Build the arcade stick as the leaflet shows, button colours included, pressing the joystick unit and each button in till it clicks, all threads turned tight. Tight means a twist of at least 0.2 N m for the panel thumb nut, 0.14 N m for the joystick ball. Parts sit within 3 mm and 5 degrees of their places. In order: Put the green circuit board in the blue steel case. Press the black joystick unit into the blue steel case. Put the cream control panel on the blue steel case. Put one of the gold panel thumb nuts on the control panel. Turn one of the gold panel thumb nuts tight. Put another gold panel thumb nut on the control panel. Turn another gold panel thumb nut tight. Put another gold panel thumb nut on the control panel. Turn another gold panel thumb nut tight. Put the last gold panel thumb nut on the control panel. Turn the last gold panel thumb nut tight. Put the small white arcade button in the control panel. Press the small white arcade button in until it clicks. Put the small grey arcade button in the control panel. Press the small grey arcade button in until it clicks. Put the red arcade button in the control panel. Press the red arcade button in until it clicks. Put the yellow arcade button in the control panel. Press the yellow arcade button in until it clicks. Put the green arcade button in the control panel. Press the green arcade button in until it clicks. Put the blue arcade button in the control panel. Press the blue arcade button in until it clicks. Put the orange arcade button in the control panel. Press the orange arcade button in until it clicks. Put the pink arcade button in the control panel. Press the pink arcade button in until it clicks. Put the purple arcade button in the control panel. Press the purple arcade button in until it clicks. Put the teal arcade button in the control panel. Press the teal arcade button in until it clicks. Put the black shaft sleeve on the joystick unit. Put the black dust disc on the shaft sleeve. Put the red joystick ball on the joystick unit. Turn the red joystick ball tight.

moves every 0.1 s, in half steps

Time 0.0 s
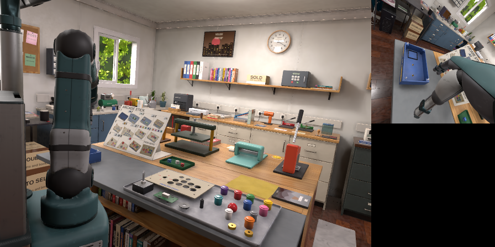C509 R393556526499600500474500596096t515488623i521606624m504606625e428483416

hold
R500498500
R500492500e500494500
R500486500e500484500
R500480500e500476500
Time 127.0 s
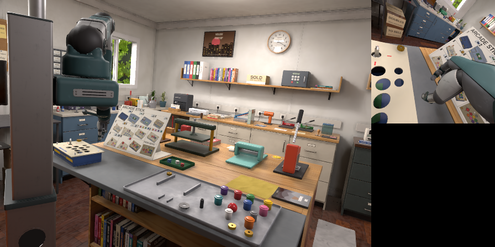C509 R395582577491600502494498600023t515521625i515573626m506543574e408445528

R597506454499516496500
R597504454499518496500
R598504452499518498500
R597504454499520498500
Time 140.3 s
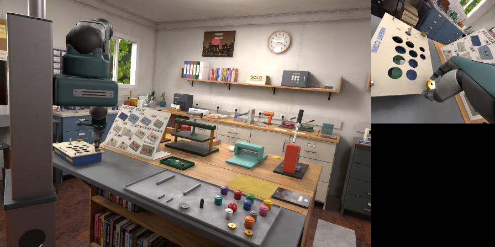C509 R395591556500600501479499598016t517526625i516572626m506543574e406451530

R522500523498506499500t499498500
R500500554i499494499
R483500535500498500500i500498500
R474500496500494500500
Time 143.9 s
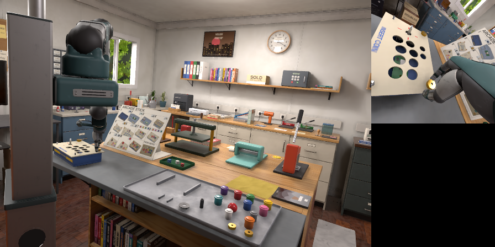C509 R395592556500600500479500598017t516526624i515572626m506543574e406451530

R522500523500506500500
R500500554i500494499
R483500535500498500500
R474500496500494500500i499500500
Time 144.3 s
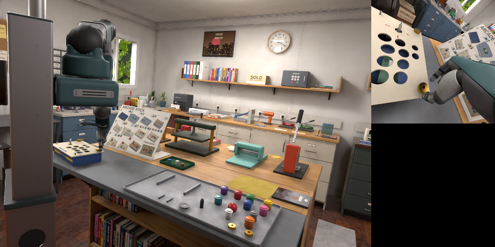C509 R398592562500600500483500599020t514521624i515569625m506543574e407451530

R466500494500492500500t503504500i500501500
R465500504500492500500t506505500
R480500477502494501500t506507500
R502500446t505510499
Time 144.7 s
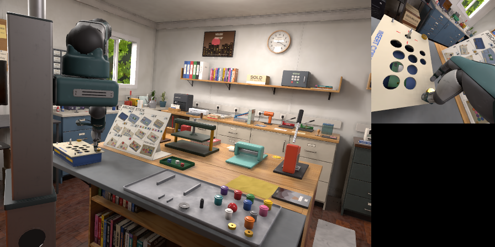C509 R392592561500600500477500597022t514519625i515569625m506543574e403451529

R519498464500502500500t502505499
R527498502500506500500t499500500
R533502508500510500500
R538502499498510499500
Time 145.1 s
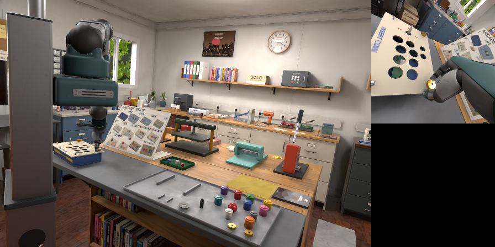C509 R396592556500600501480499598017t516526624i516573626m506543574e406451530

R522500523498506499500t499499500i499496500
R500500554t499499500i499494500
R483500535500498500500i500497500
R474500496500494500500i500499500
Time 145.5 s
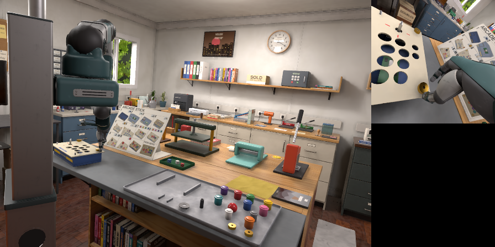C509 R398592562500600500482500598020t512521625i515569626m506543574e407451530

R466498494502492501500i500501500
R465498506502492501500t506505500
R476500495500494500500t507508500
R497500476t505510499
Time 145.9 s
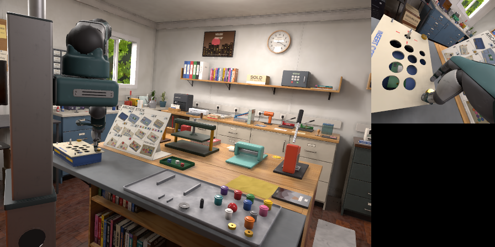C509 R392592561500600500477500597023t514518625i515569626m506543574e403451530

R517500478500502500500t503508499
R529500494502506501500t499501500
R522500502500506500500t498498500
hold
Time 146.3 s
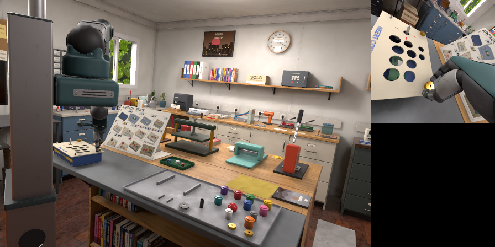C509 R395592558500600500479500598015t517527624i515569626m506543574e405451530

hold
hold
hold
hold
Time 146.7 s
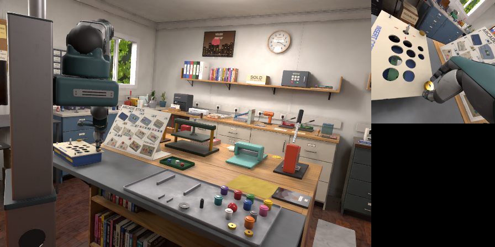C509 R396592558500600500480500598017t515525624i515569626m506543574e406451530

R483498495500496500500
R470498487500492500500
R482498476
R500498471
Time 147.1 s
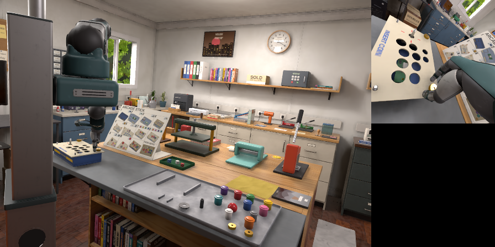C509 R392592556500600500476500597017t515525624i515569626m506543574e403451529

R517500493500504500500
R526500516500508500500
R535502508500510500500
R539502497500510500500i500497499
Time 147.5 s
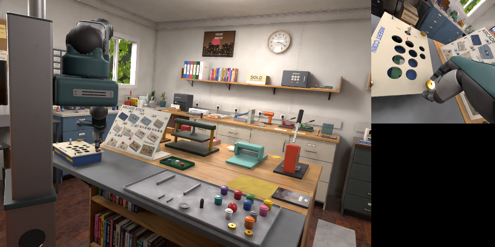C509 R397591556500600500481500598018t515525624i515573626m506543574e406451530

R522500523i500496499
R500500556i500494499
R483500537500496500500i500498500
R474500496500494500500
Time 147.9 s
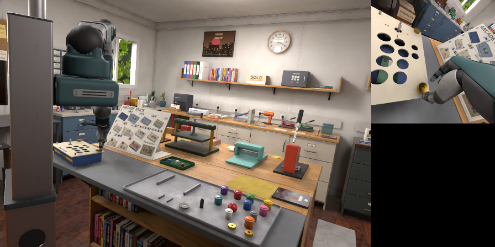C509 R398592562500600500483500599020t514521625i515569625m506543574e407451530

R467498492500492500500i500501500
R464500502500492500500t506505500
R480500477502494501500t507507500
R502500446t506510499
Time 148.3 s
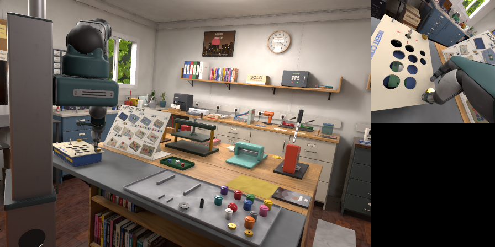C509 R392592559500600500477500597019t515522625i515569625m506543574e403451529

R519500464500502500500t502505499
R526500504500508500500t499500500
R533500508500510500500t498498500
R538500499500510500500i499497500
